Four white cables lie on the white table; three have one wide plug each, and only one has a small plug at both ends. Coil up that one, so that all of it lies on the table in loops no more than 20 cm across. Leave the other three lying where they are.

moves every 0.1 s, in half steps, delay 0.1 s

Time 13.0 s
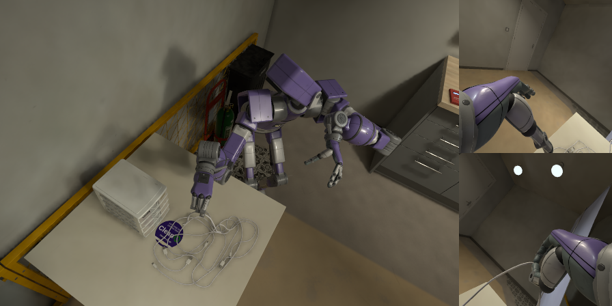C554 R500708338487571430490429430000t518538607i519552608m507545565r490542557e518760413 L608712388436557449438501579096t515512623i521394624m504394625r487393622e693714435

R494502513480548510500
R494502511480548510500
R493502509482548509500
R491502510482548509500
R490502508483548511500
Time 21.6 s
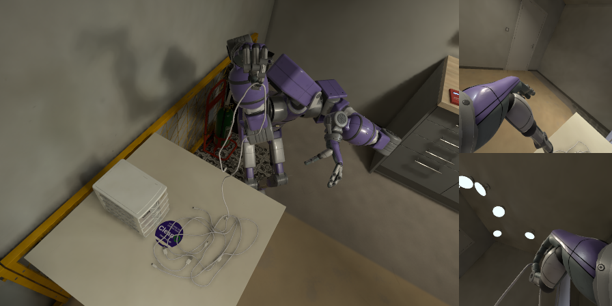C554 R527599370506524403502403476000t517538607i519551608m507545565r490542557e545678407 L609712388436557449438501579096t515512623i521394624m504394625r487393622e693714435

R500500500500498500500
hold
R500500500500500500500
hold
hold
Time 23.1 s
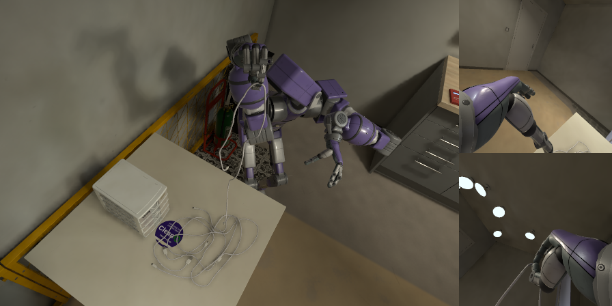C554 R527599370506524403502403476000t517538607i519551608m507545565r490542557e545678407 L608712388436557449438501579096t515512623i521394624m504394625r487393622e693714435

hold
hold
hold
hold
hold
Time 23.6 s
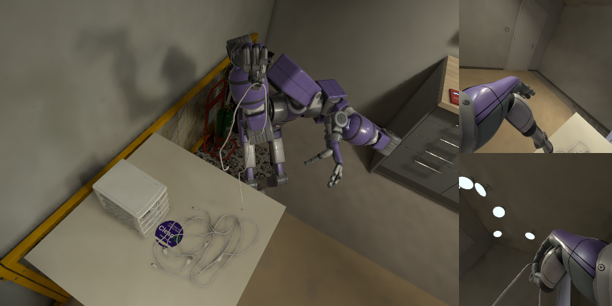C554 R527599370506524403502403476000t517538607i519551608m507545565r490542557e545678407 L608712388436557449438501579096t515512623i521394624m504394625r487393622e693714435

hold
hold
hold
hold
hold
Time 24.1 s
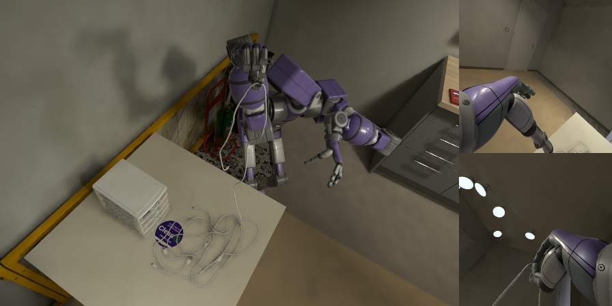C554 R527599370506524403502403476000t517538607i519551608m507545565r490542557e545678407 L608712388436557449438501579096t515512623i521394624m504394625r487393622e693714435

hold
hold
hold
hold
hold
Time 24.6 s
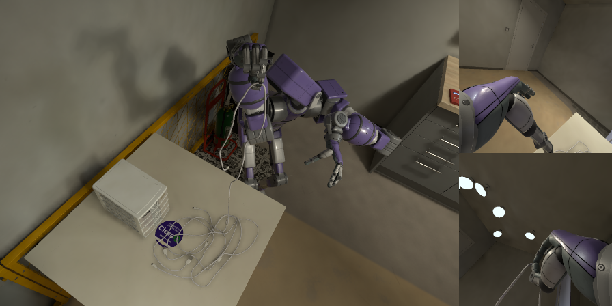C554 R527599370506524403502403476000t517538607i519551608m507545565r490542557e545678407 L608712388436557449438501579096t515512623i521394624m504394625r487393622e693714435

hold
hold
hold
hold
hold
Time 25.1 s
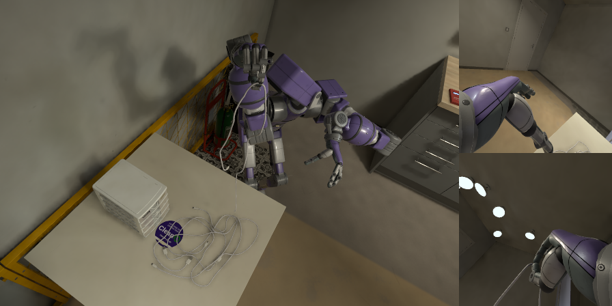C554 R527599370506524403502403476000t517538607i519551608m507545565r490542557e545678407 L608712388436557449438501579096t515512623i521394624m504394625r487393622e693714435

hold
hold
hold
hold
hold
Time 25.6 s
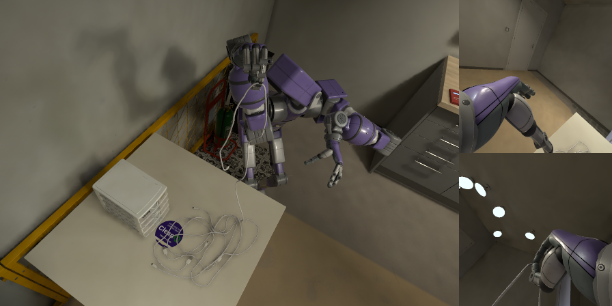C554 R527599370506524403502403476000t517538607i519551608m507545565r490542557e545678407 L608712388436557449438501579096t515512623i521394624m504394625r487393622e693714435

hold
hold
hold
hold
hold
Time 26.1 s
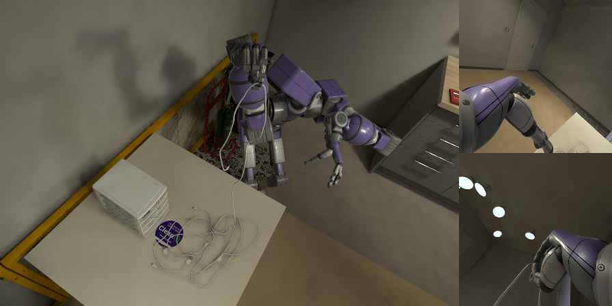C554 R527599370506524403502403476000t517538607i519551608m507545565r490542557e545678407 L608712388436557449438501579096t515512623i521394624m504394625r487393622e693714435

hold
hold
hold
hold
hold
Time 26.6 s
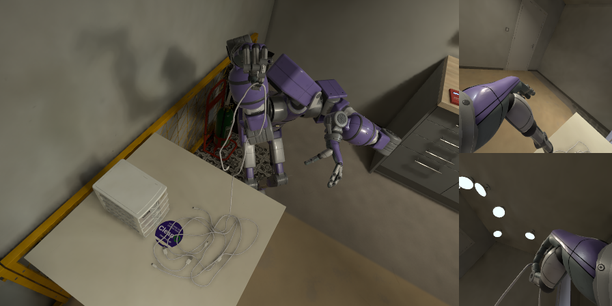C554 R527599370506524403502403476000t517538607i519551608m507545565r490542557e545678407 L608712388436557449438501579096t515512623i521394624m504394625r487393622e693714435

hold
hold
hold
hold
hold
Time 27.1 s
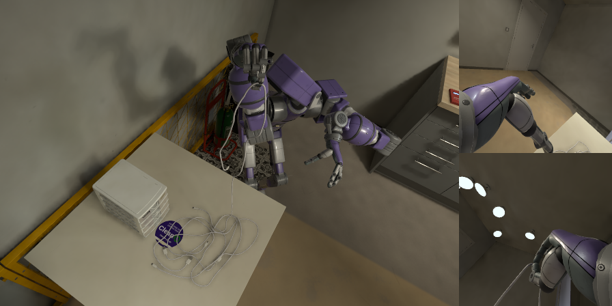C554 R527599370506524403502403476000t517538607i519551608m507545565r490542557e545678407 L608712388436557449438501579096t515512623i521394624m504394625r487393622e693714435

hold
hold
hold
hold
hold
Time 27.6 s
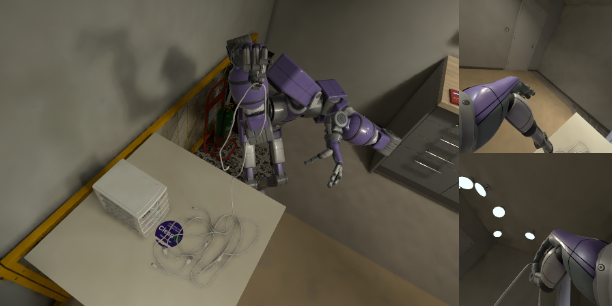C554 R527599370506524403502403476000t517538607i519551608m507545565r490542557e545678407 L608712388436557449438501579096t515512623i521394624m504394625r487393622e693714435

hold
hold
hold
hold
hold
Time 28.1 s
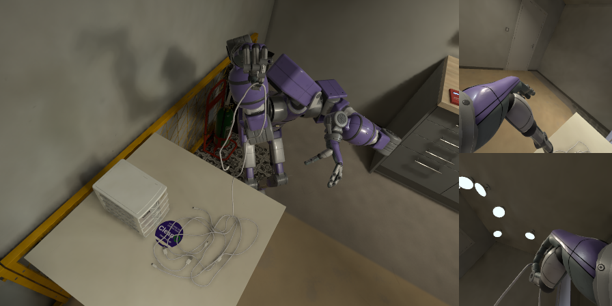C554 R527599370506524403502403476000t517538607i519551608m507545565r490542557e545678407 L608712388436557449438501579096t515512623i521394624m504394625r487393622e693714435

hold
hold
R500502500 L500498500
Re503500497 L500492500e498494501
Re504498494 L501486502e498488501
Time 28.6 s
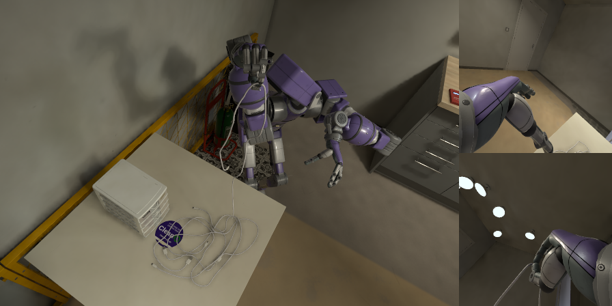C554 R527599370506524403502403476000t517538607i519551608m507545565r490542557e545678407 L609712388436557449438501579096t515512623i521394624m504394625r487393622e693714435

Re503498492 L501480502e499484503
Re503498490 L500476500e499480503
R499502498e504496488 L500470500e497472503
Re504496488 L498468501e500468504
Re505496490 L500462500e500464506
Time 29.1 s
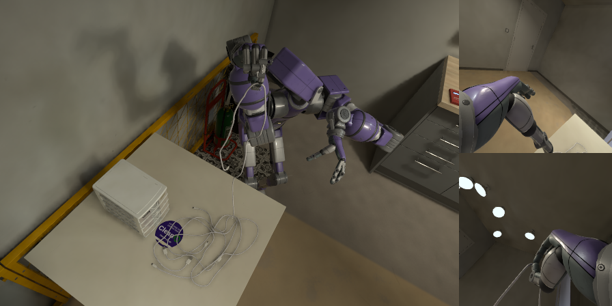C554 R527599370506523403502403477000t517538607i519551608m507545565r490542557e546678405 L608705389436557449438501579096t515512623i521394624m504394625r487393622e692709435

R502502499e505496490 L500460500e498464505
Re505494490 L500456500e498460507
Re505494490 L500458500e499458509
Re505494492 L500460500e502458510
Re506494493 L500458500e501458508
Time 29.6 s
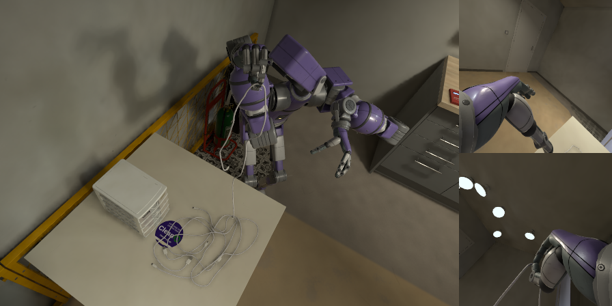C554 R527599370506523403502403477000t517538607i519551608m507545565r490542557e547676402 L608693389436557449438501579096t515512623i521394624m504394625r487393622e692698437

Re507494495 L500460500e499460509
Re506494498 L500462500e499462509
Re504494500 L500464500e502464510
R499500498e504496500 L500470500e501470508
R500498500e503494501 L500476500e501476508
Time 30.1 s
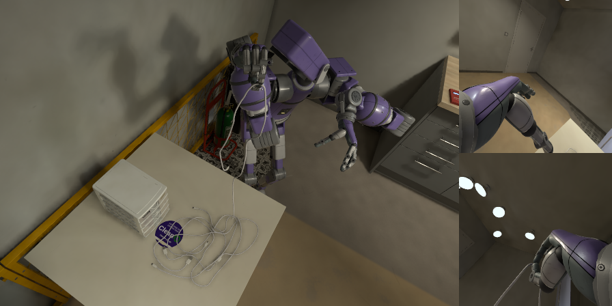C554 R527599370506523403502403477000t517538607i519551608m507545565r490542557e549675401 L608683389436557449438501579096t515512623i521394624m504394625r487393622e692687440

Re503494501 L500480500e500480506
R501496502e503494501 L502486499e500486504
Re501496502 L502494499e501496502
L499496498
R498500501
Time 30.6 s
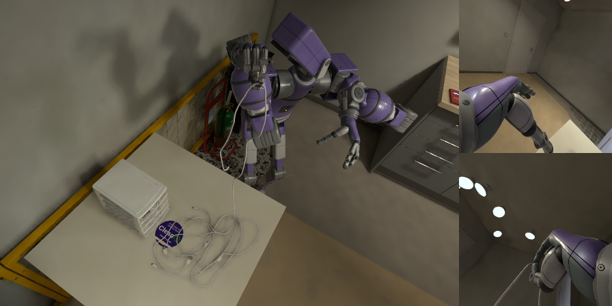C554 R527599370506524403502403476000t517538607i519551608m507545565r490542557e550675401 L609679388436557449438501579096t515512623i521394624m504394625r487393622e692683441

hold
hold
hold
hold
hold
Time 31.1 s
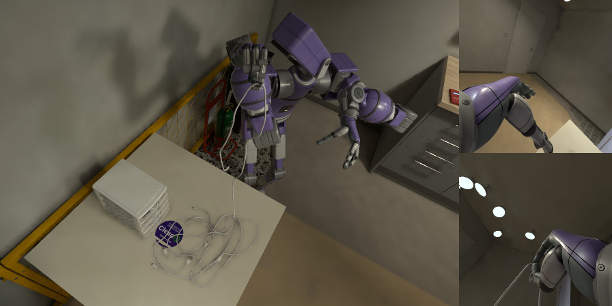C554 R527599370506524403502403476000t517538607i519551608m507545565r490542557e550675401 L608680388436557449438501579096t515512623i521394624m504394625r487393622e692683441

hold
R489498504
R476498509498502501500
R462500517496502500500
R450500521496502500500
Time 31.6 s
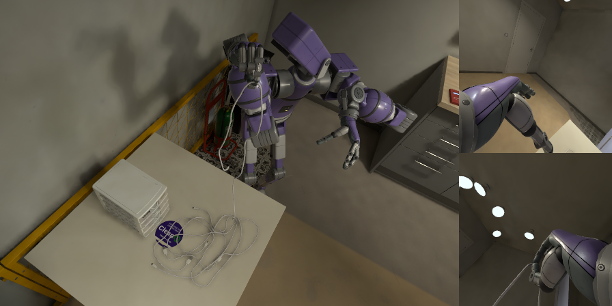C554 R523599371506523403502403477000t517538607i519551608m507545565r490542557e548674401 L608679388436557449438501579096t515512623i521394624m504394625r487393622e692683441

R437502526494502500500
R427504533493502498500
R422504537491504499500e460490507
R423506539491504499500e461488509
R425508540493504498500e457490510
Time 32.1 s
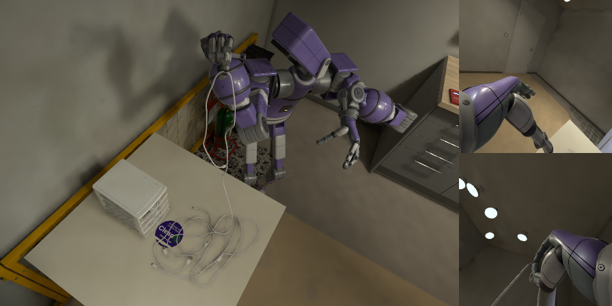C554 R505599379503516401501401484000t517538607i519551608m507545565r490542557e538672403 L608679388436557449438501579096t515512623i521394624m504394625r487393622e692683441

R426510542494504500500e453490512
R427512543494502500500
R427514545493502498500
R431516548491502499500
R434518547492502501500
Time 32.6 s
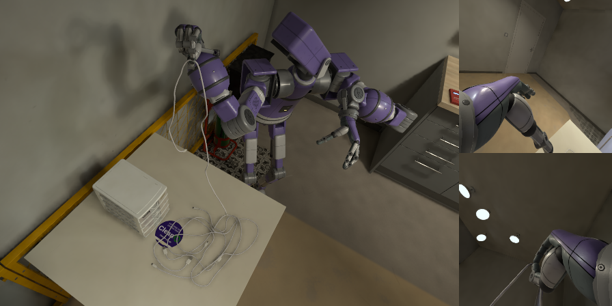C554 R485602391501509400500400491000t517538607i519551608m507545565r490542557e526670406 L608679388436557449438501579096t515512623i521394624m504394625r487393622e692683441

R435520549494502500500e459488520
R434520551494502500500e456488524
R443520548494502500500
R451518540496502500500e457508521
R460516535496502500500e452524521
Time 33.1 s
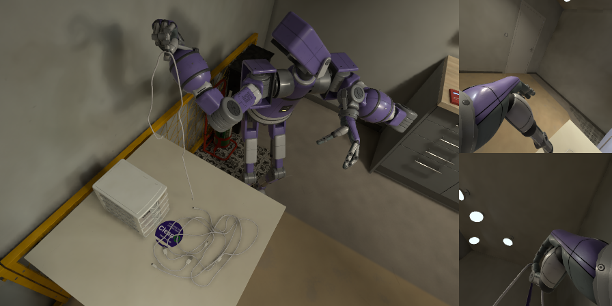C554 R469608404499503400500400497000t517538607i519551608m507545565r490542557e514668412 L608679388436557449438501579096t515512623i521394624m504394625r487393622e692683441

R468514529e458528518
R476510522497502499500e471520513
R484506515e480514510
R492504507e488508507
hold
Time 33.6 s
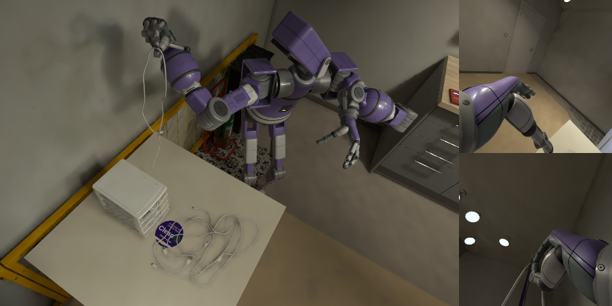C554 R462610411498500400500400500000t517538607i519551608m507545565r490542557e505673416 L608679388436557449438501579096t515512623i521394624m504394625r487393622e692682441

hold
hold
hold
hold
hold
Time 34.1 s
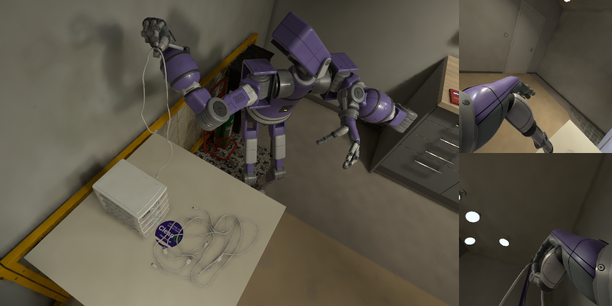C554 R462610411498500400500400500000t517538607i519551608m507545565r490542557e504674417 L608679388436557449438501579096t515512623i521394624m504394625r487393622e692683441

hold
hold
Re494506502
Re481526507
Re470548516
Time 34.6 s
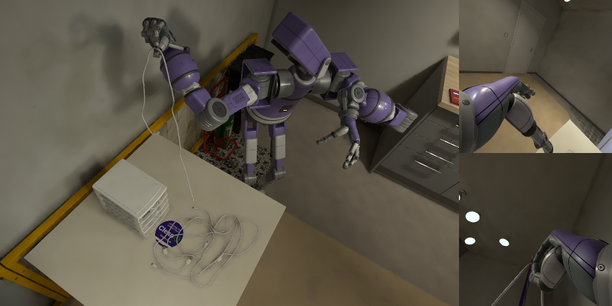C554 R462610411498500400500400500000t517538607i519551608m507545565r490542557e504674417 L608679388436557449438501579096t515512623i521394624m504394625r487393622e692683441

Re463560521
Re461556528
R500502500498498501500e466552528
R501498502e467544532
Re467542536
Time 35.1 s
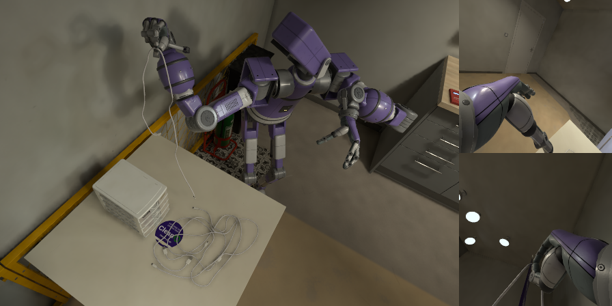C554 R462610411498500400500400500000t517538607i519551608m507545565r490542557e495688423 L608679388436557449438501579096t515512623i521394624m504394625r487393622e692683441

Re470540538
Re472536539
Re473532541
Re474528542
Re478524538
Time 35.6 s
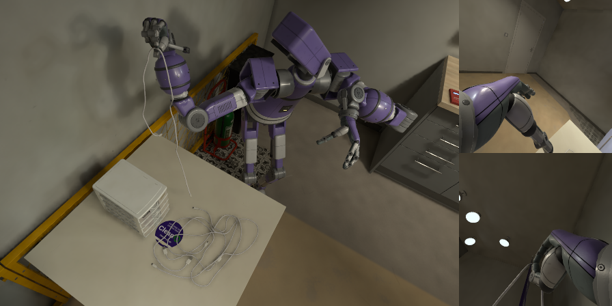C554 R462610411498500400500400500000t517538607i519551608m507545565r490542557e487698433 L608679388436557449438501579096t515512623i521394624m504394625r487393622e692683441

Re480520538
Re482518537
Re484516536
Re484512536
Re486512536
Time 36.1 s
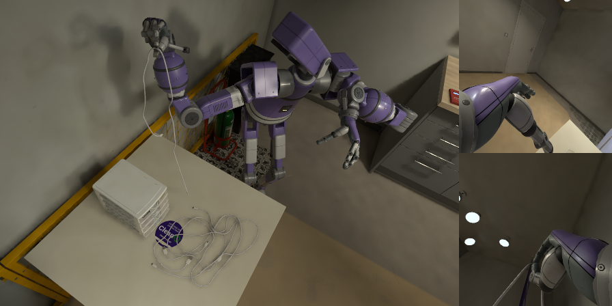C554 R462610411498500400500400500000t517538607i519551608m507545565r490542557e481704444 L608679388436557449438501579096t515512623i521394624m504394625r487393622e692683441

Re486510536
Re488508535
Re489506532
Re491504527
hold
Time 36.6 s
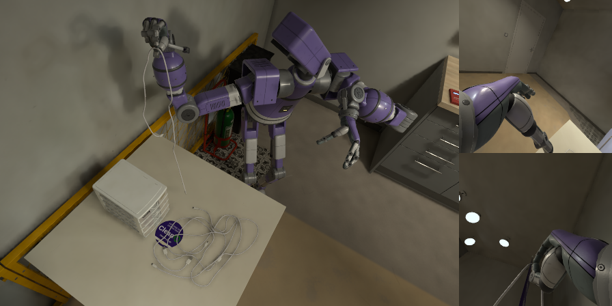C554 R462610411498500400500400500000t517538607i519551608m507545565r490542557e478706453 L608679388436557449438501579096t515512623i521394624m504394625r487393622e692683441

hold
hold
hold
R500500500
hold
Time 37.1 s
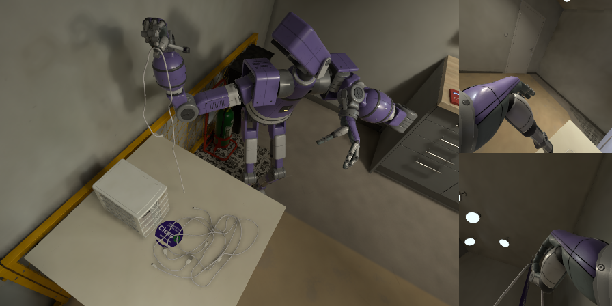C554 R462610411498500400500400500000t517538607i519551608m507545565r490542557e477706455 L608679388436557449438501579096t515512623i521394624m504394625r487393622e692683441

hold
hold
hold
hold
hold
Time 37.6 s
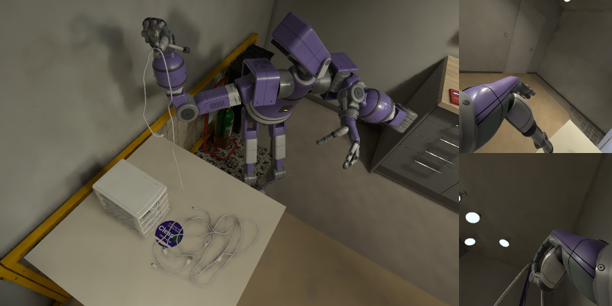C554 R462610411498500400500400500000t517538607i519551608m507545565r490542557e477706455 L608679388436557449438501579096t515512623i521394624m504394625r487393622e692683441

hold
hold
hold
hold
hold
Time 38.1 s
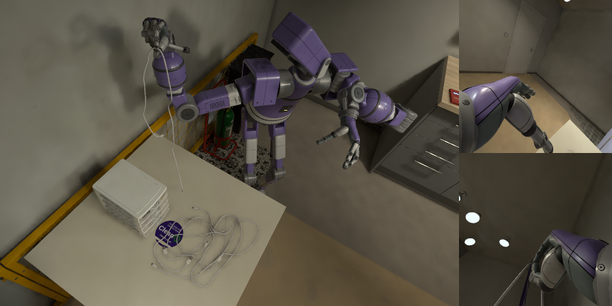C554 R462610411498500400500400500000t517538607i519551608m507545565r490542557e477706455 L608679388436557449438501579096t515512623i521394624m504394625r487393622e692683441

R504500499504498500500
R506500500510494503500
R511500500514488503500
R514500499520484503500
R518500497526482505500
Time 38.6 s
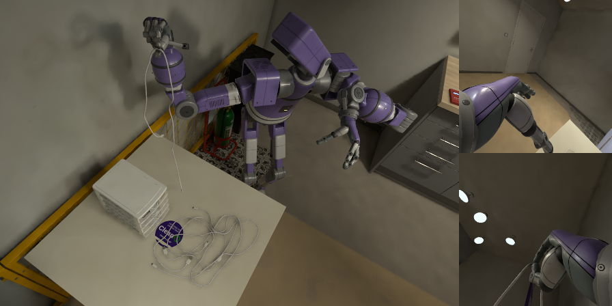C554 R464611411504508400502400492000t517538607i519551608m507545565r490542557e477703455 L608679388436557449438501579096t515512623i521394624m504394625r487393622e692683441

R521502498528480506500
R521504498530478506500
R520504497532476505500
R520506497532476505500
R522510496530478506500
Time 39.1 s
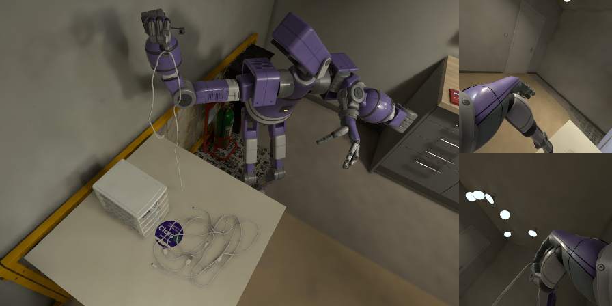C554 R470613410523535409511406467000t517538607i519551608m507545565r490542557e475691458 L608679388436557449438501579096t515512623i521394624m504394625r487393622e692683441

R530518495528480506500
R541528495524482506500
R556546500517486504500
R568562504512490504500
R568572510510490505500
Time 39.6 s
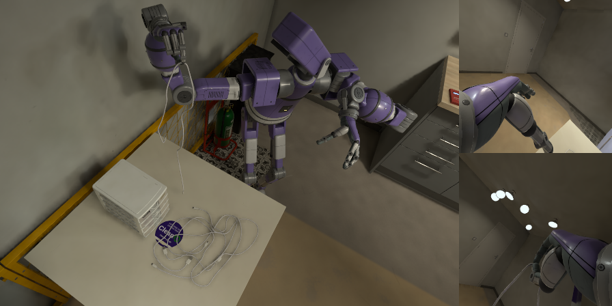C554 R482622410534554423522416451000t517538607i519551608m507545565r490542557e474686458 L608679388436557449438501579096t515512623i521394624m504394625r487393622e692683441

R566574520508490505500
R559576531508490505500
R554578539510490505500
R543580545510488503500e513560499
R531582548508488503500
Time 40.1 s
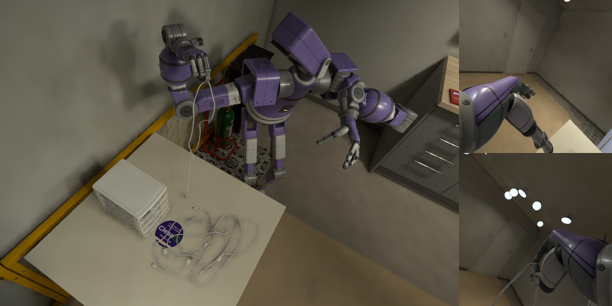C554 R498643417537562431530421446000t517538607i519551608m507545565r490542557e476703455 L608679388436557449438501579096t515512623i521394624m504394625r487393622e692683441

R513588551503486501500
R495590549497484497500e529584508
R473590536493482494500e528588534
R453588523493482494500e527582554
R435578499493484494500e521562560
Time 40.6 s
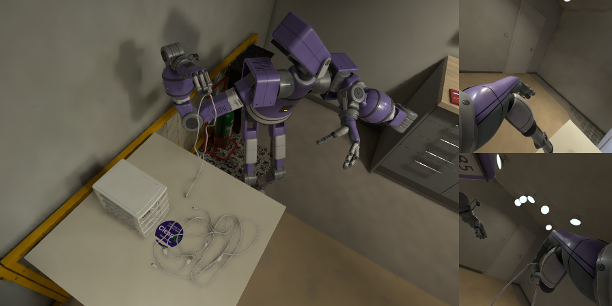C554 R498667429548560435535420452000t517538607i519551608m507545565r490542557e483724458 L608680388436557449438501579096t515512623i521394624m504394625r487393622e692683441

R427566477494488496500e510536560 L500500500
R424556459496490495500e499512552
R422548449496492495500e492494524
R427544438496492495500e491482493
R436540428494492496500e489476476
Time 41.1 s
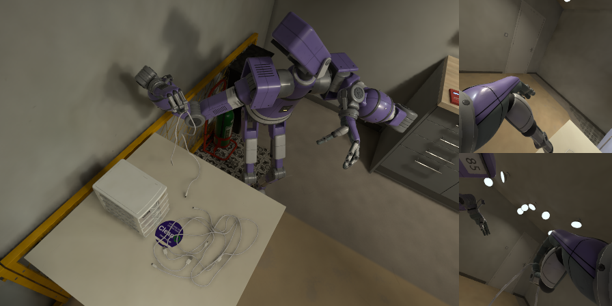C554 R479682421558553438536415460000t517538607i519551608m507545565r490542557e485733471 L608679388436557449438501579096t515512623i521394624m504394625r487393622e692683441

R459542417495490498500
R490542420497488497500
R537536441498488501500
R576532464501488504500
R596528487501488504500
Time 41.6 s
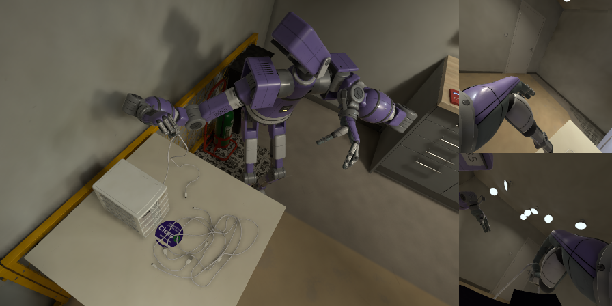C554 R477693403566550443538413467000t517538607i519551608m507545565r490542557e485730464 L608680388436557449438501579096t515512623i521394624m504394625r487393622e692683441

R601528501503488503500
R599530513503490503500
R596534521501490504500
R591540529501488504500
R582548535503486503500
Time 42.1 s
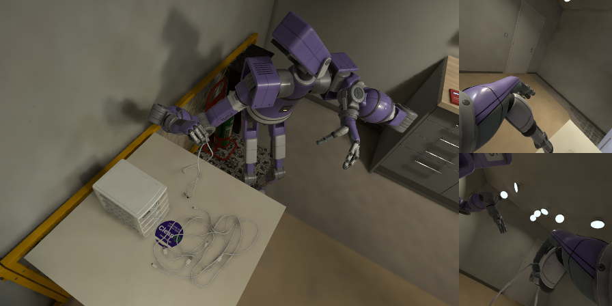C554 R503702405569554451544416470000t517538607i519551608m507545565r490542557e496745467 L608680388436557449438501579096t515512623i521394624m504394625r487393622e692683441

R558554540504480505500
R536562542502472506500e514514542
R513564540503466507500e483492551
R497562537504464509500e465476548
R491564538504462509500e460466541
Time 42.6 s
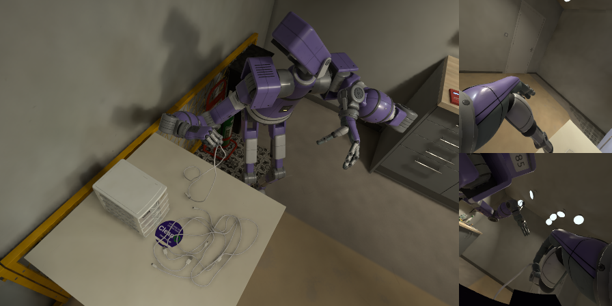C554 R514718416575559469555419479000t517538607i519551608m507545565r490542557e503751477 L609680388436557449438501579096t515512623i521394624m504394625r487393622e692683441

R491562538504462509500e461462537
R503564542504462511500e461458539
R520564546502462512500e463456542
R538562549500462511500e467456543
R552560551500462511500e470456538
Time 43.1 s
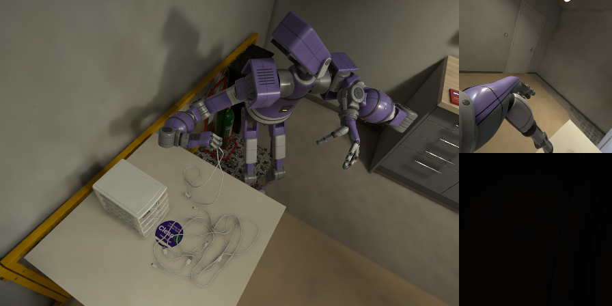C554 R516736428575566498566425499000t517538607i519551608m507545565r490542557e493741488 L608680388436557449438501579096t515512623i521394624m504394625r487393622e692683441

R555560554500462511500e468450529
R550560556500464511500e467446526
R530562561498480511500e480454538
R511568567499496513500e495460558
R485572566497510514500e508468570
